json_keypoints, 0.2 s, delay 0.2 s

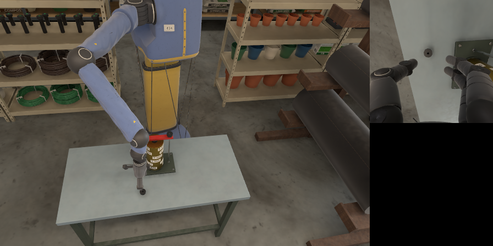R 842 -444 134, -2 1 -100, -95 33 2, 66, tips 0 -45 176, 15 43 178, -15 44 178. Base. Camera 1537 -562 1345, -61 31 -73, 37 93 8
{"arm": {"points": [844.3, -444.8, 254.0, 882.5, -458.1, 133.1, 801.4, -430.2, 134.9], "thumb": [0.0, -44.9, 176.4], "index": [15.2, 43.2, 178.2], "middle": [-15.2, 43.7, 178.5]}, "base": [0.0, 0.0, 0.000]}

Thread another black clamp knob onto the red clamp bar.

{"arm": {"points": [857.4, -447.5, 200.5, 899.4, -454.4, 80.4, 814.8, -440.4, 80.6], "thumb": [0.0, -44.2, 176.4], "index": [15.2, 43.1, 178.0], "middle": [-15.2, 43.9, 178.5]}}
